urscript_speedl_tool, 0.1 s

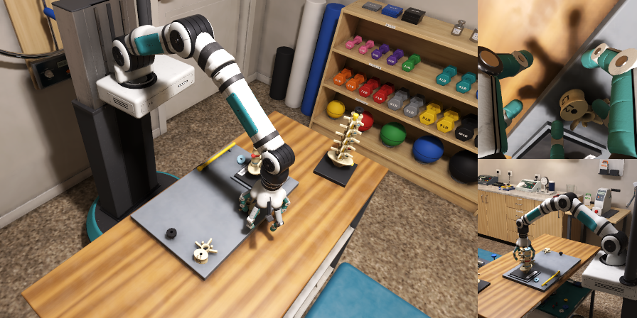R 148 865 685, -3 100 4, -55 -5 84, 95, tips 0 -56 146, 53 -17 146, 33 45 147, -33 45 146, -53 -17 146. Base. Camera 921, 6 68 73, 100 -8 0

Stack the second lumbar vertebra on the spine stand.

speedl(in_tool([-0.001, -0.004, 0.033, 0.00, 0.00, 0.00]), a=5)
rq_move(101)
set_thumb([0.000, 0.011, 0.000])
set_index([0.000, 0.000, 0.000])
set_middle([0.000, 0.000, 0.000])
set_ring([0.000, 0.000, 0.000])
set_little([0.000, 0.000, 0.000])
set_base([0.000, 0.000, 0.00])
